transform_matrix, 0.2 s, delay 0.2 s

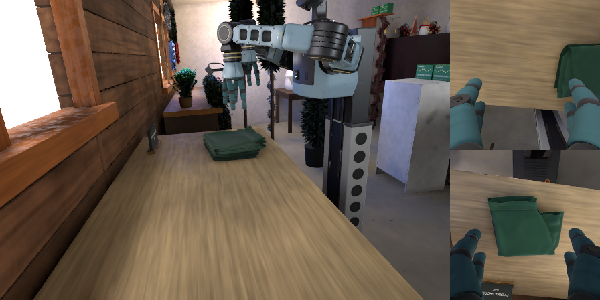R 329 -90 300, 0 0 -100, -4 100 0, 112, tips 19 -66 131, 19 66 131, -19 66 131, -19 -66 131. L 469 215 262, 0 0 -100, 0 -100 0, 112, tips 19 66 131, 19 -66 131, -19 -66 131, -19 66 131. Base. Camera 674 1158 412, -16 -94 -31, -98 19 -6
right matrix: -0.999 -0.040 0.000 0.329 -0.040 0.999 -0.002 -0.090 0.000 -0.002 -1.000 0.300; gripper: 0.112; thumb: 0.019 -0.066 0.131; index: 0.019 0.066 0.131; middle: -0.019 0.066 0.131; ring: -0.019 -0.066 0.131
left matrix: 1.000 -0.001 0.004 0.469 -0.001 -1.000 -0.004 0.215 0.004 0.004 -1.000 0.262; gripper: 0.112; thumb: 0.019 0.066 0.131; index: 0.019 -0.066 0.131; middle: -0.019 -0.066 0.131; ring: -0.019 0.066 0.131
base: 0.000 0.000 0.000

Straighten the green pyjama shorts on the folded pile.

done
